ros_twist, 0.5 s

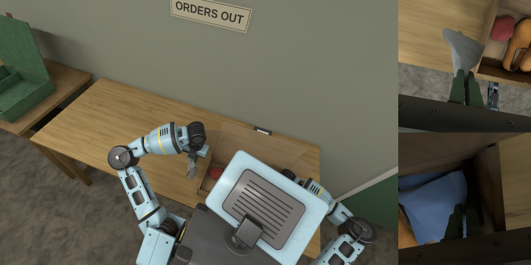R 509 -170 38, 5 0 -100, 0 -100 0, 7. L 420 262 261, 0 0 -100, 0 -100 0, 4. Base. Camera -15 126 1071, 58 17 -79, 35 -93 6

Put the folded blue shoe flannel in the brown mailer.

right_twist: {linear: {x: 0.000, y: 0.009, z: 0.054}, angular: {x: 0.00, y: 0.00, z: -0.02}}
right_gripper: {position: 0.024}
left_twist: {linear: {x: 0.000, y: 0.000, z: 0.000}, angular: {x: 0.00, y: 0.00, z: 0.00}}
left_gripper: {position: 0.004}
cmd_vel: {linear: {x: 0.000, y: 0.000}, angular: {z: 0.000}}
